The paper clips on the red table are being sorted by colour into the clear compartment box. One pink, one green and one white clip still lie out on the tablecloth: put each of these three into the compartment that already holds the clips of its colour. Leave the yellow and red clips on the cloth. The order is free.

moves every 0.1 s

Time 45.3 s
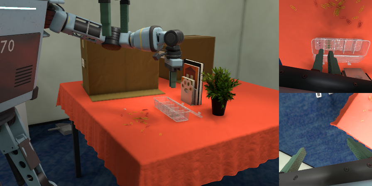C516 R489511424500600501530499595110e434481375 L542578543500600500482500598013e471527579

L475508513500518500500
L475508514500518500500
L475509514500518500500
L475509514500517500500
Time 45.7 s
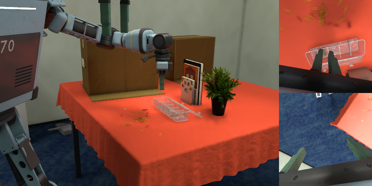C516 R489511424500600501530499595110e434481375 L529583551500600500513500599015e463527590

L475509514500517500500
L475509514500518500500
L474509514500518501503
L474509514500517501500
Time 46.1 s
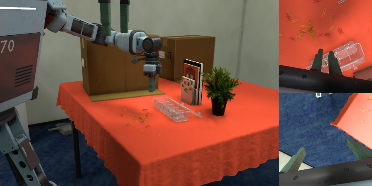C516 R489511424500600501530499595110e434481375 L518587557500600500540500592018e454525600

L475509514500517500500
L476510513499518500500
L476511514499518500500
L475511514500517500500
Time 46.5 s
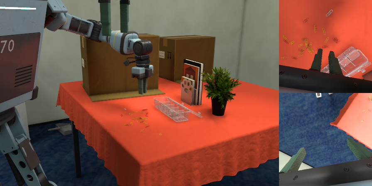C516 R489511424500600501530499595110e434481375 L507592564500600500563500578018e446519608

L475511514500517500500
L476513513500518500500
L477514513500518500500
L478516513500517500500
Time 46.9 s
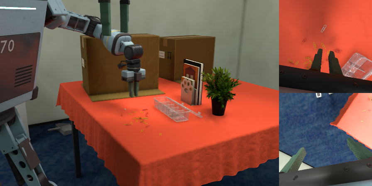C516 R489511424500600501530499595110e434481375 L497597570500600500582500557018e440513613

L479517512500517500500
L481519510500517500500
L485519508500515500500
L490514506500511500500
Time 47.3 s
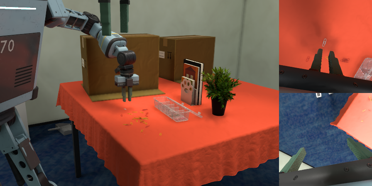C516 R489511424500600501530499595110e434481375 L489604574500600500593500537018e437510615

L496506503
hold
hold
L500501500
L499508501
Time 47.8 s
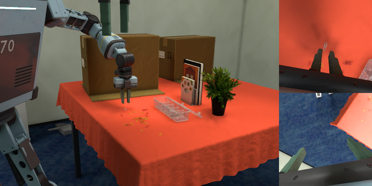C516 R489510424500600501530499595110e434481375 L487607575500600500595500531018e436510615

L498516502
L498518502
L499516501
L500511501
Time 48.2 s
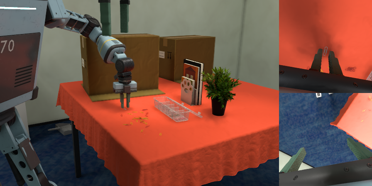C516 R489511424500600501530499595110e434481375 L486614576500600500595500531018e437514614

L500506500
hold
hold
L500500500500500500492
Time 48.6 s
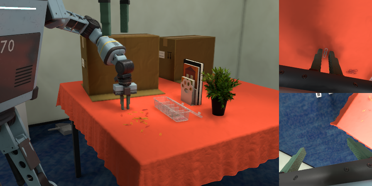C516 R489510424500600501530499595110e434481375 L486616576500600500595500531018e437515614

hold
hold
hold
L498500500500499500500
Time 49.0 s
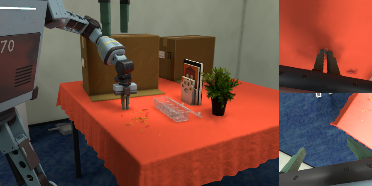C516 R489510424500600501530499595110e434481375 L486616576500600500595500531010e437515614

L490500496500495500500
L480500492499490501500
R499500500 L472500487499489501500
L468500484500489501500
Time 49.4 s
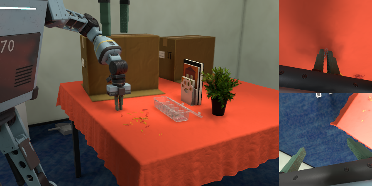C516 R489511424500600501530499595110e434481375 L477616572499600499590501544010e436513615

L467500482500491501500
L469500482500493500500
L474500484500495500500
L481500488
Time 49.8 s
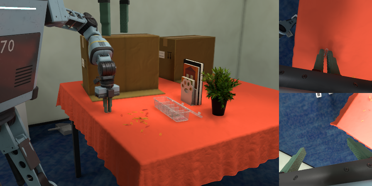C516 R489511424500600501530499595110e434481375 L464616565500600499585501553010e434511616

L490500493500499501500
hold
L500500500
hold
L498500499
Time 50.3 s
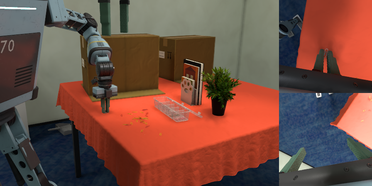C516 R489511424500600501530499595110e434481375 L463616564499600499585501553010e434512616

L491500494
L483500489
L481500488
L484500490500497500500
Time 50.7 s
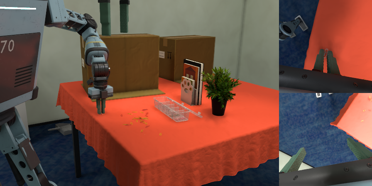C516 R489511424500600501530499595110e434481375 L458616561499600499585501553010e434513616

L489501492500483500500
L493501493500468500500
L495500493500461500500
L496500493500460501500e502504498
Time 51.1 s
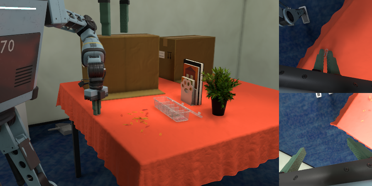C516 R489511424500600501530499595110e434481375 L453616557500600499557501582010e433515616

L497500493500460501500e503504498
L499500492500460500500
L500500492500460500500
L501500492500460501500
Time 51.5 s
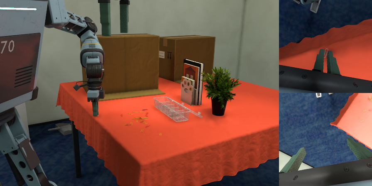C516 R489511424500600501530499595110e434482375 L452616554501600499499501600010e434517615

L502500492500460501500
L503500493501462500500
L502500496500476500500
hold
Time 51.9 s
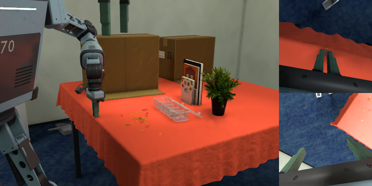C516 R489511424500600501530499595110e434482375 L453616551501600499450501587010e433521614

L500500500
hold
L500500500500501500510
L500498500501503500500
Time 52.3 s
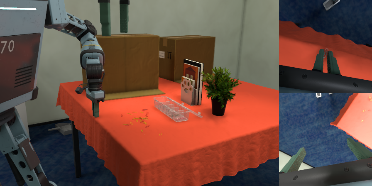C516 R489511424500600501530499595110e434482375 L453616551501600499450501586011e433521614

L498496499501505501500
L491498494
L485501492500501500500
L488503494
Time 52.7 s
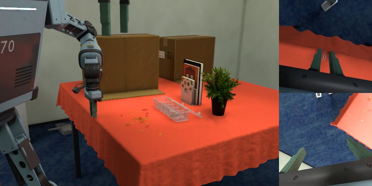C516 R489511424500600501530499595110e434482375 L450615549500600500454500589020e433522614

L497504498
L501504501
hold
hold
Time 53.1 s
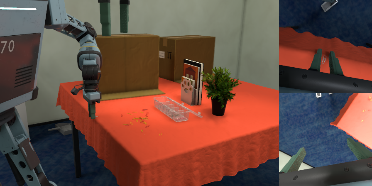C516 R489511424500600501530499595110e434482375 L449617548500600500454500589020e433523614

L500500500500500500487
hold
hold
hold
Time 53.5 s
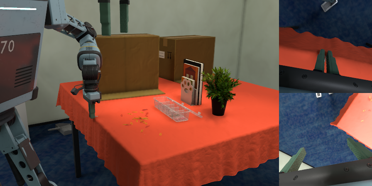C516 R489511424500600501530499595110e434482375 L449617548500600500454500589007e433523614

hold
hold
L500486499500501500500
L504472499
L519469502500501500500
